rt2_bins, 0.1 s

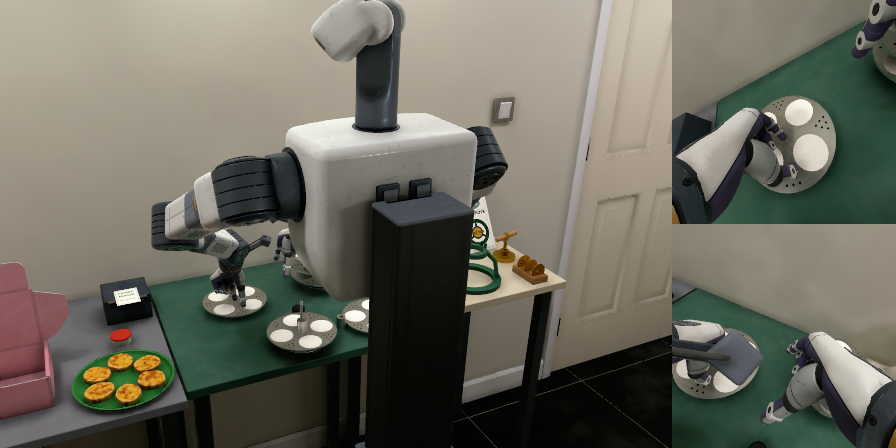R 646 -32 120, 4 27 -96, 99 -10 1, 70, tips 15 -12 123, 15 101 125, 6 44 74, -10 40 66, -22 39 59. L 653 94 34, -11 -16 -98, -98 -15 14, 25, tips 15 -20 124, 15 -76 126, 6 -44 74, -10 -40 66, -21 -39 59. Base. Camera -887 499 937, 84 -38 -39, -41 -91 1

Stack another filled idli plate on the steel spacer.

0 128 128 128 128 128 128 70 128 128 128 128 128 128 128 128 128 128 128 128 128 128 128 124 128 128 128 128 128 192 128 128 128 128 128 128 128 128 128 128 128 128 128 128 128 128 128 128
